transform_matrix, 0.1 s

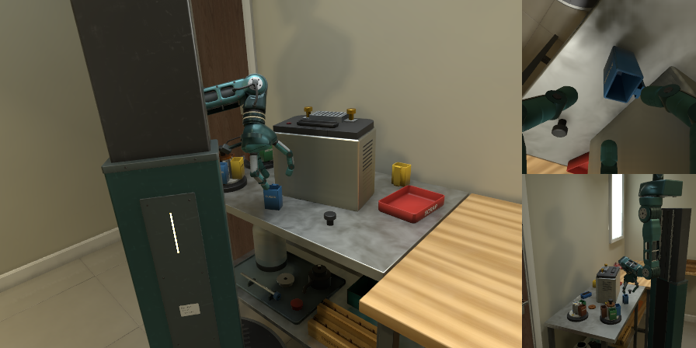R 31 -254 104, -1 -28 -96, 78 -61 17, 70, tips 0 -43 152, 38 22 152, -37 21 152. Base. Camera -878 -137 470, 93 -9 -36, -12 -99 -9
matrix: 0.630 0.777 -0.008 0.031 0.744 -0.606 -0.282 -0.254 -0.224 0.172 -0.959 0.104; gripper: 0.070; thumb: 0.000 -0.043 0.152; index: 0.038 0.022 0.152; middle: -0.037 0.021 0.152
base: 0.000 0.000 0.000

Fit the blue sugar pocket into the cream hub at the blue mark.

matrix: 0.514 0.858 0.002 0.037 0.837 -0.502 -0.217 -0.246 -0.185 0.113 -0.976 0.099; index: 0.039 0.022 0.152; middle: -0.038 0.021 0.152
